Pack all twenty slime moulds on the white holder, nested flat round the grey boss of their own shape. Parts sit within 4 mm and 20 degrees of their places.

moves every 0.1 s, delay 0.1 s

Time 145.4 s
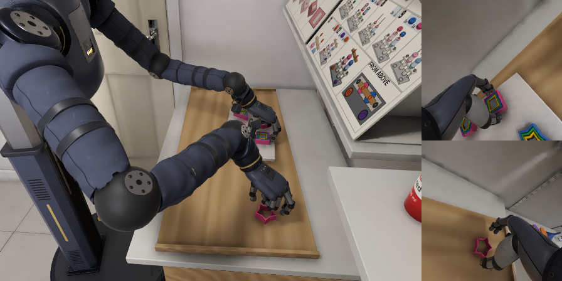C539 R534650370500600500589500454065t514506625i524587626m506587626r490540566l479540559e466583317 L542654449505600504402505518043t515484624i524426625m506426625r490457556l478458551e449610497

hold
R499509500t501504500i500497500m500495500 Lt501494500i500503500m500503500
R499518500 Lt500501500i500501500m500501500
R500520500t500504500i500496500m500495499 L500500500t500502500i500499500m500499500
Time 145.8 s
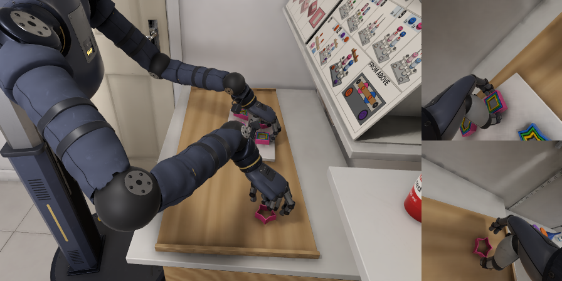C539 R534652370500600500589500454061t515508625i524585626m506584626r490540566l479540559e466585318 L542654449505600504402505518044t515484624i524425625m506425626r490457556l478458551e449610497

R500517499t500504500i500496500m500494499 L500498500t500502500i500497500m500497500
R500510500t500504500i500496500m500494500 L500492500t500503500i500496500m500496500
Rt500504500i500496500m500495500 L501484501t500503500i500494500m500494500r500501502l500501501
Rt500504500i500495500m500495500 L505480505t500501500r500504503l501503503
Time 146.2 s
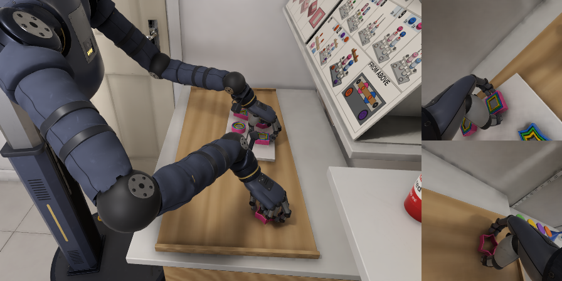C539 R534658370500600500589500454051t515513625i524581626m506577625r490540566l479540559e465587319 L542652449505600504402505518051t515488624i524422625m506422626r490457556l478458551e449609497

Rt500504500i500494500m500495500 L511480510r500501505l501502505e511488507
Rt500504500i500494500m500495500 L521485517499500501500r500501504e515484507
Rt500504500i500494500m500495500 L529492525498501502500r500499505l500500502
Rt500499500i500493500m500495500 L532495528498501503500r500501505l500500502
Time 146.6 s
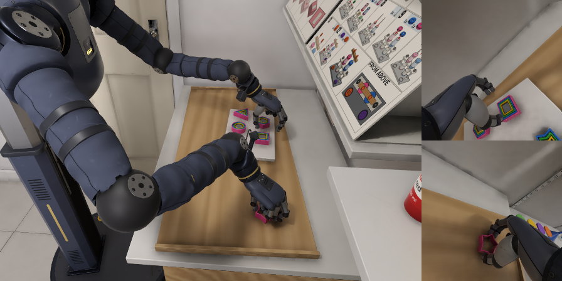C539 R534658370500600500589500454041t515517625i524574626m506572626r490540566l479540559e465587319 L549645455504600503402504518055t515488624i524419625m506418626r490459561l479461556e456603500

R500498500t500503499i499498499m500499499 L533494528
R499490500t501509499i499498499m500498499r500500498l500500499 L530494525499500502500r500500502l500500502
R499480501t501515498i499497499m500497499r500500497l500500497 L526494522498500502500r500500501
R498473507500498500500m500496499e505488496 L521495519l501500502
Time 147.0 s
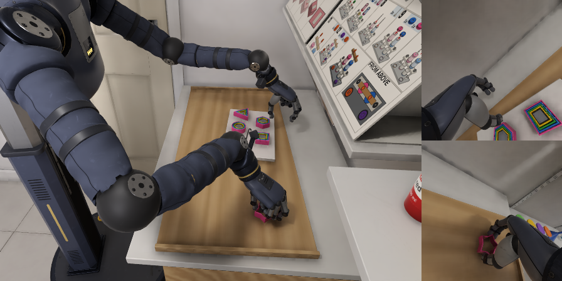C539 R534655370500600500589500454039t515518624i524573625m506570625r490540565l479540558e465585318 L563643466500600501402500519055t515488624i524418625m506418626r490460565l478461558e465593498

R497472516500495500500i499493499m500493498r500500497l501500498 L517497516
R494480531500491500500r500500497l501501498 L510498508500500500500
R490491545500486500500l501501498
R489497552500481500500t500512498r500500497l500500498
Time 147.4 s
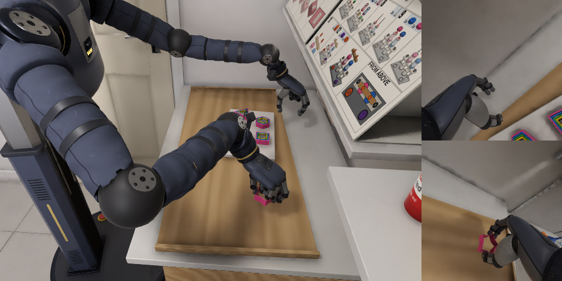C539 R532645381500600500593500464037t515519624i524572626m506570625r490540561l479540555e469584321 L569641471499600500402499519055t515488624i524418625m506418626r490460566l479461559e468588496

R489499554500479500500l500500498e514504521 L499500501
R489500554500477500500r500501497l500500498e515502522
R488500554500476500500e513504523
R488500554500476500500l500501498e512504525
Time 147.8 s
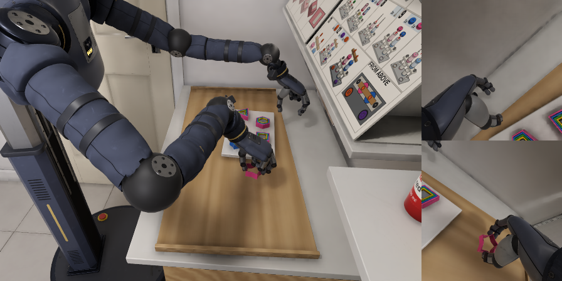C539 R528645402500600500600500492037t515519624i524572626m506570625r491540558l479540553e474585328 L569641471500600500402500519055t515488624i524418625m506418626r490460566l479461559e468589496

R488500553500477500500r499501499e513502526
R490499551501479500500
R490500547501482500500
R491501540500486500500r500501499
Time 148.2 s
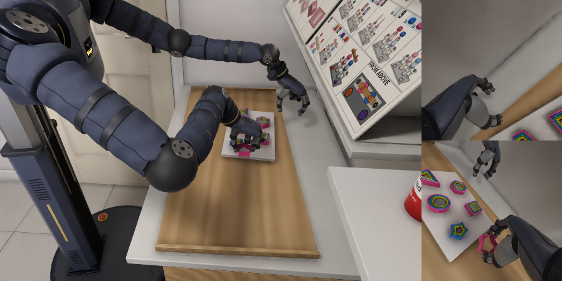C539 R522645428500600500595500531037t515519624i524572626m506570625r490541557l478541551e480587343 L569641471500600500402500519055t515488624i524418625m506418626r490460566l479461559e468589496

R492502533500489500500
R495505524501493500500
R497507516501495500500e502501511
R498505507
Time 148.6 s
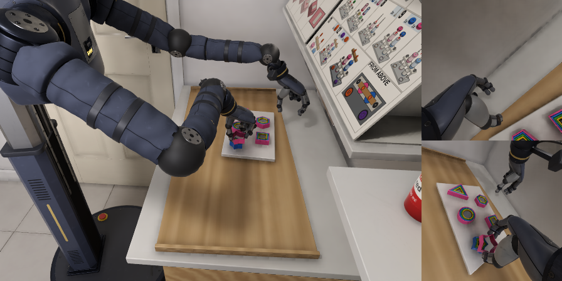C539 R519647441500600500590500544037t515519624i524572626m506570625r490542556l478541551e482588351 L569641472500600500402500519055t515488624i524418625m506418626r490460566l479461559e468589496

hold
hold
R500500500
hold
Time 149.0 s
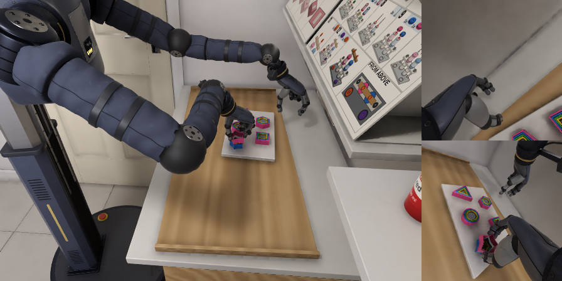C539 R519648442500600500589500546037t515519624i524572626m506570625r490542556l478541551e482588352 L569641471500600500402500519055t515488624i524418625m506418626r490460566l479461559e468589496

R500502499502500502500
R500504498503500503500 L500500500
R501504498502500502500
R500505499
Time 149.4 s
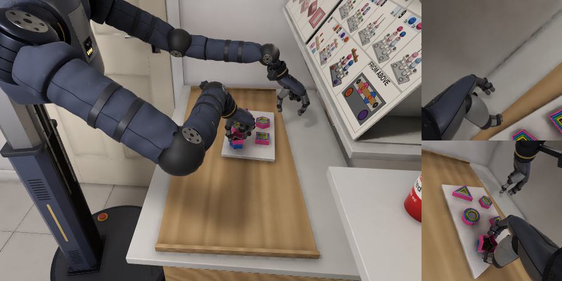C539 R519649442497600503589501546037t515519624i524572626m506570625r490542556l478541551e482589351 L569641471500600500402500519055t515488624i524418625m506418626r490460566l479461559e468589496

R500507500
R500508501
R499508501
R499509500
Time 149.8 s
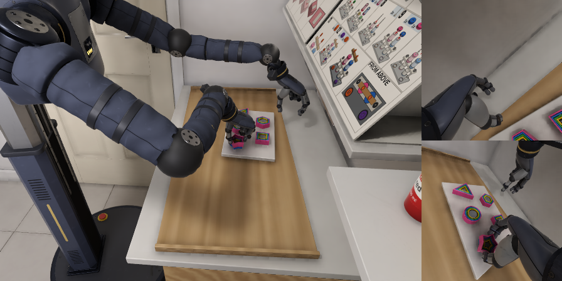C539 R519653442497600503589501546037t515519624i524572626m506570625r490542556l478541551e481590351 L569641471500600500402500519055t515488624i524418625m506418626r490460566l479461559e468589496

R500507499
R500504500
hold
hold
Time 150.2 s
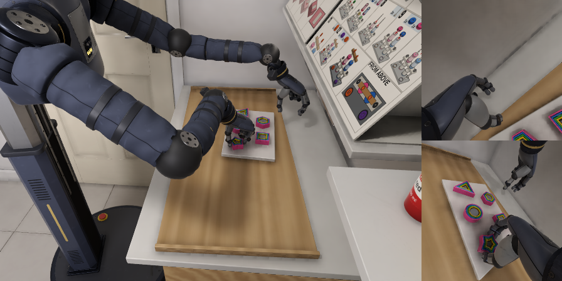C539 R519654442497600503589501546037t515518624i524572626m506570625r490542556l478541551e480591351 L569641471500600500402500519055t515488624i524418625m506418626r490460566l479461559e468588496

R500501500t499509499i500495499m500496499r500501500
R500500500t500503500i500498500m500498500
Rt500499500i500501500m500501500r500499500
R500499500t500498500i499503500m500502500r500499500
R500492500t500497500i499504500m500504500
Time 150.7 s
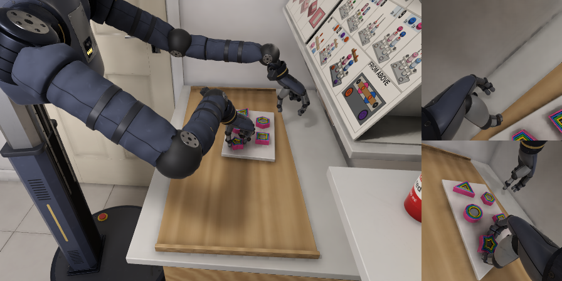C539 R519654442497600503589501546041t515516625i524573626m506571625r490542556l478541551e480591351 L569641471500600500402500519055t515488624i524418625m506418626r490460566l479461559e468589496

R500483500t500496500i500504500m500504500
R500475500i500505500m500507500r500500503l500500503e507488496
R499471499t500499500r500499504l500499503e508485495
R493470493t500501500i500502500r500499507l501498506
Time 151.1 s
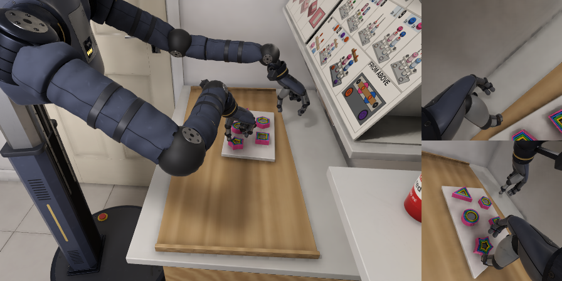C539 R519646442497600503589501546049t515513625i524578626m506577625r490542558l478541552e482588350 L569641471500600500402500519055t515488624i524418625m506418626r490460566l479461559e468589496

R486472488l500499503
R481482482r500500504l500500503
R477494479l500500502
R478499480r500500502
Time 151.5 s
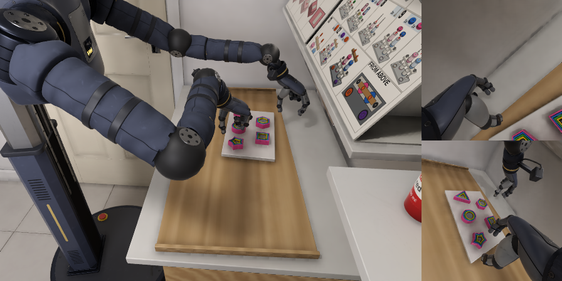C539 R513636436497600503589501546050t515514625i524579626m506579625r490541564l478540557e482584343 L569641471500600500402500519055t515488624i524418625m506418626r490460566l479461559e468589496

R483500484
R490501492l500500501
hold
R500500500
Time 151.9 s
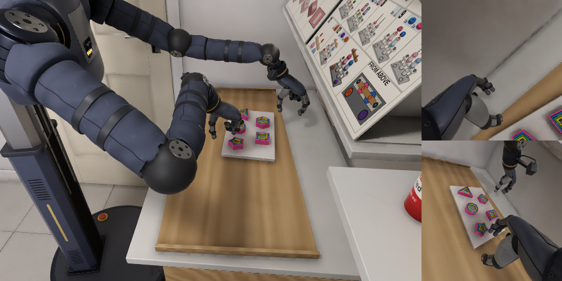C539 R506636430497600503589501546050t515514625i524579626m506579625r490541566l478540559e479585336 L569641471500600500402500519055t515488624i524418625m506418626r490460566l479461559e468589496

hold
hold
hold
hold
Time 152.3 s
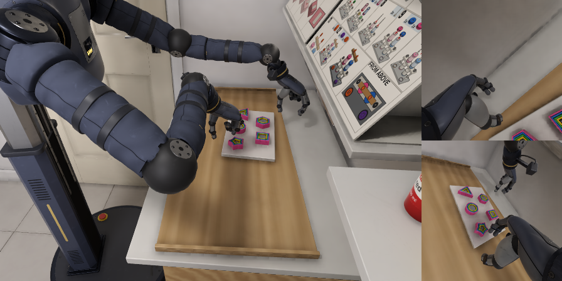C539 R506636430497600503589501546050t515514625i524579626m506579625r490541566l478540559e479585336 L569641471500600500402500519055t515488624i524418625m506418626r490460566l479461559e468589496

hold
hold
hold
hold
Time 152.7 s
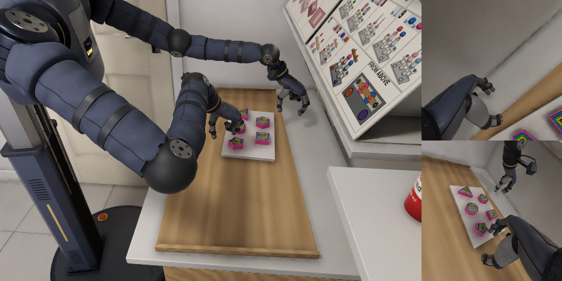C539 R506636430497600503589501546050t515514625i524579626m506579625r490541566l478540559e479585336 L569641471500600500402500519055t515488624i524418625m506418626r490460566l479461559e468589496

done
